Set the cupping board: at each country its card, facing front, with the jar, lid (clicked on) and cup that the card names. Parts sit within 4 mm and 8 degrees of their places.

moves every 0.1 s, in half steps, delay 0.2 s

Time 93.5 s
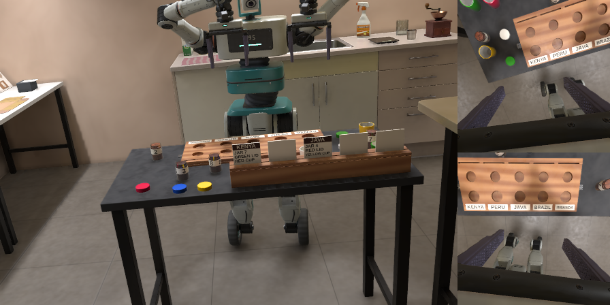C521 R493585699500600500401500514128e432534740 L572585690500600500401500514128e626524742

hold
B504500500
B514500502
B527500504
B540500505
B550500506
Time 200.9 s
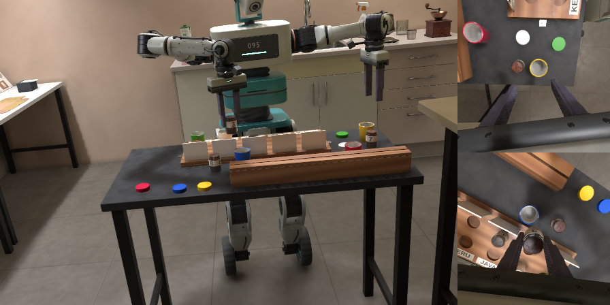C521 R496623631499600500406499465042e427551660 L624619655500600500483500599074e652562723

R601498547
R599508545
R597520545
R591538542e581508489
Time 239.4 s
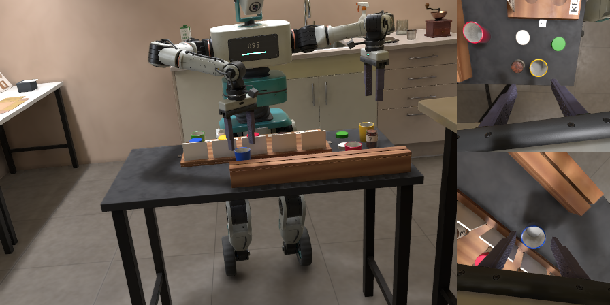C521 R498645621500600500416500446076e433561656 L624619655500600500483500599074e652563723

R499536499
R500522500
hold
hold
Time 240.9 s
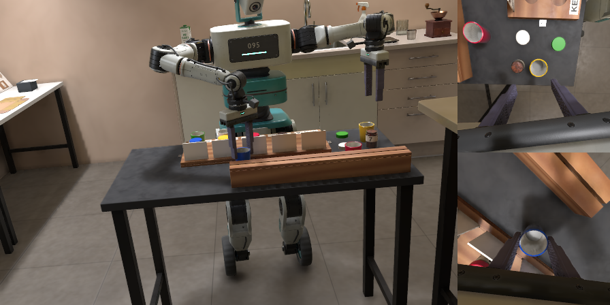C521 R498649621500600500416500446057e434564655 L624619655500600500483500599074e652563723

R505412509e500450508
R513402518e501450510
R522406528e508454509
R536420546e517458507
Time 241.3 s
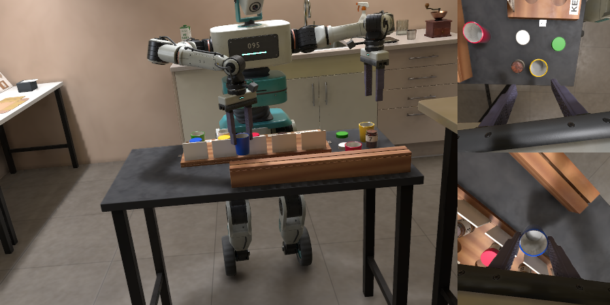C521 R500633623500600499416500446057e433555657 L624619655500600500483500599074e652563723

R547440562e522462504
R557466573e531472499
R562490579e537482496
R563506580e546488494
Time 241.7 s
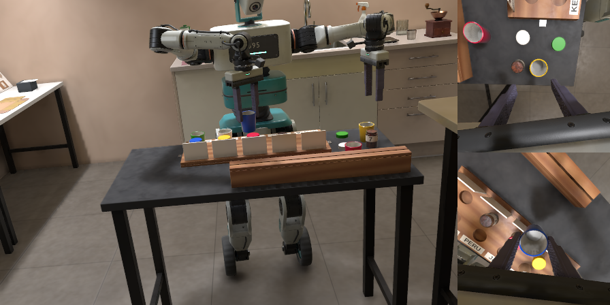C521 R509619636500600499416499446057e438547658 L624619655500600500483500599074e652562723

R562516581e548490494
R561526580
R558536577
R555546571
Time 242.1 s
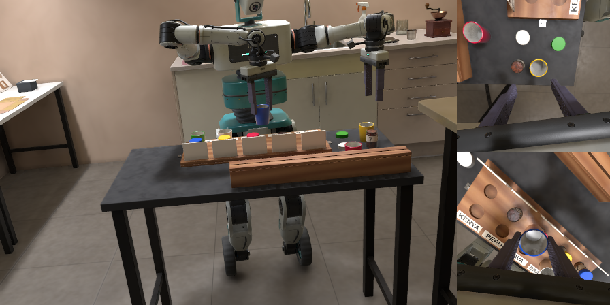C521 R522623653500600499416499446057e448544657 L624619655500600500483500599074e652563723

R554556567
R546564561
R538564552
R525552531e538518498
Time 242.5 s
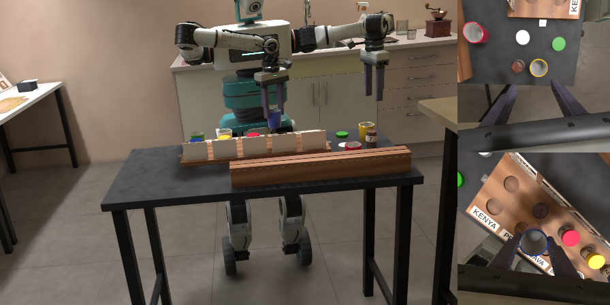C521 R534635668499600500416499446057e463549655 L624619655500600500483500599074e652563723

R511536512
R503520503
R500512500
hold
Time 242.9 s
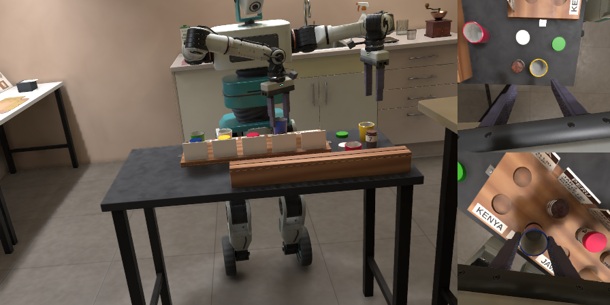C521 R537643673500600500416500446057e468552655 L624619655500600500483500599074e652563723

hold
R500498500
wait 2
R500504500
R500508500
R500514500
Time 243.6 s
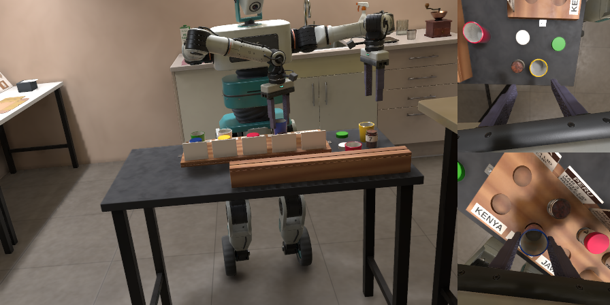C521 R537644673500600500416500446057e468552654 L624619655500600500483500599074e652563723

R500518500
R499520501
R499518501
R500510500
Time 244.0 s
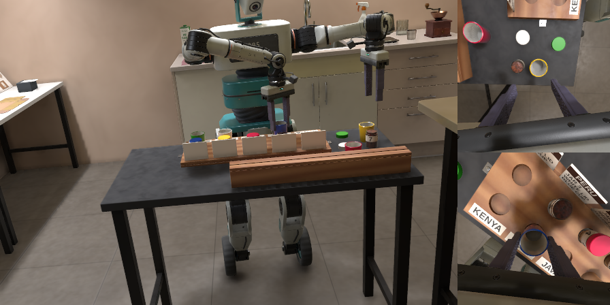C521 R537648673500600500416500446057e469555654 L624619655500600500483500599074e652563723

hold
hold
R500502500500500500517
hold
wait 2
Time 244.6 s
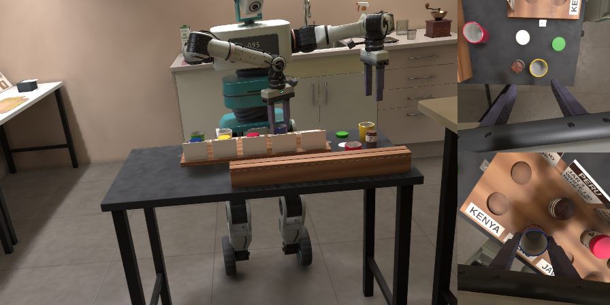C521 R537649673500600500416500446057e469555654 L624619655500600500483500599074e652563723

hold
hold
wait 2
R500482500 L496512493500492500488
R499460499 L494528484500482500500
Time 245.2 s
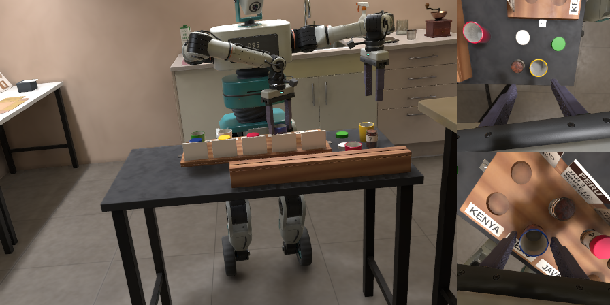C521 R537650673500600500416500446074e469555654 L624619655500600500483500599074e652563723

R488432495 L491540475500464500500
R474416491e458450510 L490548474500448500500
R453414486 L487550471500440500500
R432424481 L487550471499438501500
